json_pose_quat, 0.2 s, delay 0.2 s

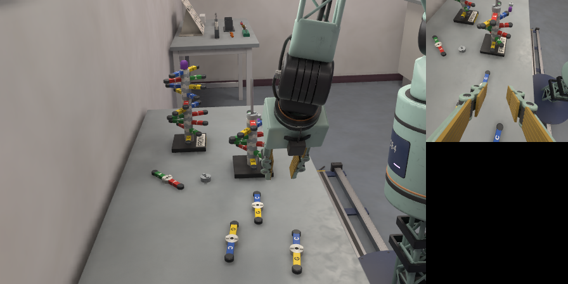R 521 222 147, 2 -56 -83, -100 -2 -1, 50. Camera 679 1141 645, 1 -91 -41, -100 1 -4
{"arm": {"position": [0.521, 0.222, 0.147], "rotation": [0.201, 0.684, -0.670, 0.210], "gripper": 0.050}}

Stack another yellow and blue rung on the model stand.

{"arm": {"position": [0.510, 0.311, 0.103], "rotation": [0.211, 0.638, -0.716, 0.187]}}
